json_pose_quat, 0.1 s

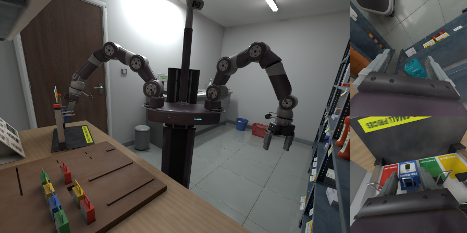R 22 -710 151, 19 -31 -93, 85 52 0, 59. L 322 431 116, 0 0 -100, 0 100 0, 94. Base. Camera 989 -123 438, -96 7 -28, 5 100 7
{"right": {"position": [0.022, -0.710, 0.151], "rotation": [0.163, 0.480, 0.858, -0.089], "gripper": 0.059}, "left": {"position": [0.322, 0.431, 0.116], "rotation": [0.001, 0.000, -1.000, 0.000], "gripper": 0.094}, "base": [0.000, 0.000, 0.000]}

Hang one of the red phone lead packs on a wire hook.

{"right": {"position": [0.010, -0.684, 0.179], "rotation": [0.163, 0.480, 0.858, -0.090]}, "left": {"rotation": [0.001, 0.000, -1.000, 0.001]}}
